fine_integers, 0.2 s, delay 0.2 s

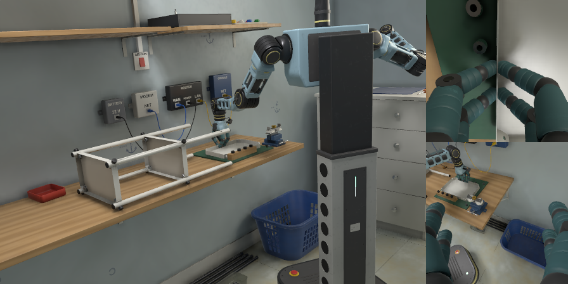R 424 -381 1240, 47 75 -46, 82 -57 -9, 112, tips 19 -66 131, 19 66 131, -19 66 131, -19 -66 131. L 554 311 833, 2 1 -100, -89 -46 -2, 0, tips 19 6 129, 19 -5 130, -19 -5 130, -19 6 131. Base. Camera -1434 938 1346, 93 -27 -23, -30 -95 -8
42435,-38108,124038,-20647,-10000,-11879,11170,1858,-6584,13116,1857,6568,13122,-1857,6568,13122,-1857,-6568,13122,55398,31104,83330,-26642,16218,-146,0,1855,635,12946,1857,-502,13020,-1857,-504,13022,-1857,630,13062,0,0,0

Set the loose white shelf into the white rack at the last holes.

42421,-38122,124038,-20650,-10012,-11894,11170,1858,-6583,13116,1857,6567,13122,-1857,6567,13122,-1857,-6567,13122,55310,31022,88479,-24838,15164,-1877,0,1856,-2116,10999,1857,3439,9361,-1857,3400,9420,-1857,-3507,9301,1,-5,-3
